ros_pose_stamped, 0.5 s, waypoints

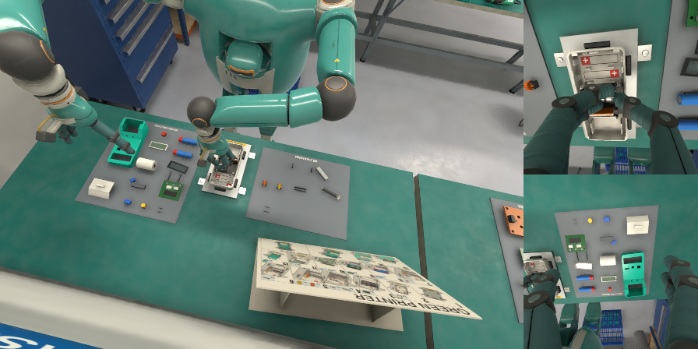R 553 -257 234, 0 0 -100, -1 -100 0, 126, tips 0 -75 146, 12 74 147, -12 74 147. L 446 -6 61, 0 9 -100, -14 -99 -9, 5, tips 0 12 145, 12 -3 145, -12 -17 147. Base. Camera 815 156 761, -46 -3 -89, -21 98 8
right_pose: {position: {x: 0.5530, y: -0.2573, z: 0.2343}, orientation: {x: -1.000, y: 0.006, z: 0.000, w: 0.001}}
right_gripper: {position: 0.1261}
right_thumb: {thumb_x: 0.0000, thumb_y: -0.0749, thumb_z: 0.1456}
right_index: {index_x: 0.0115, index_y: 0.0737, index_z: 0.1467}
right_middle: {middle_x: -0.0115, middle_y: 0.0737, middle_z: 0.1467}
left_pose: {position: {x: 0.4465, y: -0.0063, z: 0.0610}, orientation: {x: -0.997, y: 0.069, z: 0.003, w: 0.047}}
left_gripper: {position: 0.0050}
left_thumb: {thumb_x: 0.0000, thumb_y: 0.0120, thumb_z: 0.1448}
left_index: {index_x: 0.0115, index_y: -0.0030, index_z: 0.1446}
left_middle: {middle_x: -0.0115, middle_y: -0.0173, middle_z: 0.1469}
base: {forward: 0.0000, left: 0.0000, turn_left: 0.000}

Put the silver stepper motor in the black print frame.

right_pose: {position: {x: 0.5531, y: -0.2574, z: 0.2340}, orientation: {x: -1.000, y: 0.006, z: 0.000, w: 0.001}}
right_index: {index_x: 0.0115, index_y: 0.0736, index_z: 0.1468}
right_middle: {middle_x: -0.0115, middle_y: 0.0736, middle_z: 0.1468}
left_pose: {position: {x: 0.4465, y: -0.0064, z: 0.0539}, orientation: {x: -0.997, y: 0.068, z: 0.003, w: 0.047}}
left_gripper: {position: 0.0000}
left_thumb: {thumb_x: 0.0000, thumb_y: 0.0082, thumb_z: 0.1434}
left_index: {index_x: 0.0115, index_y: -0.0027, index_z: 0.1445}
left_middle: {middle_x: -0.0115, middle_y: -0.0108, middle_z: 0.1448}
base: {forward: 0.0000, left: -0.0001, turn_left: 0.000}
